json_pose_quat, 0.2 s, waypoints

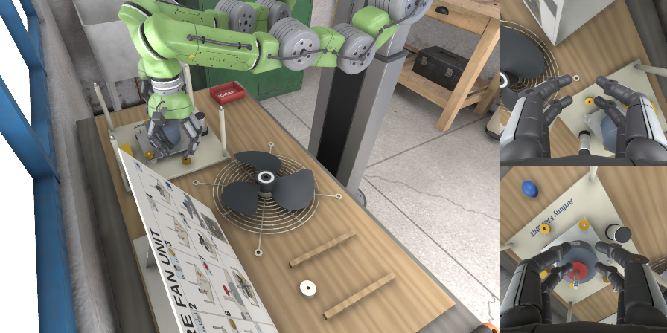R 615 -102 141, -10 -8 -99, -74 67 2, 34, tips 18 -25 147, 18 25 146, -18 25 146, -18 -25 147. L 681 105 141, 6 12 -99, 74 -67 -3, 34, tips 18 25 147, 18 -25 147, -18 -25 146, -18 25 147. Base. Camera 871 668 630, -42 -59 -69, -82 58 1
{"right": {"position": [0.615, -0.102, 0.141], "rotation": [0.063, 0.407, -0.911, 0.015], "gripper": 0.034, "thumb": [0.018, -0.025, 0.147], "index": [0.018, 0.025, 0.146], "middle": [-0.018, 0.025, 0.146], "ring": [-0.018, -0.025, 0.147]}, "left": {"position": [0.681, 0.105, 0.141], "rotation": [0.041, -0.912, -0.406, -0.051], "gripper": 0.034, "thumb": [0.018, 0.025, 0.147], "index": [0.018, -0.025, 0.147], "middle": [-0.018, -0.025, 0.146], "ring": [-0.018, 0.025, 0.147]}, "base": [0.000, 0.000, 0.000]}

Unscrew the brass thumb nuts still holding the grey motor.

{"right": {"position": [0.616, -0.101, 0.141], "thumb": [0.018, -0.025, 0.146]}, "base": [0.000, 0.001, -0.048]}
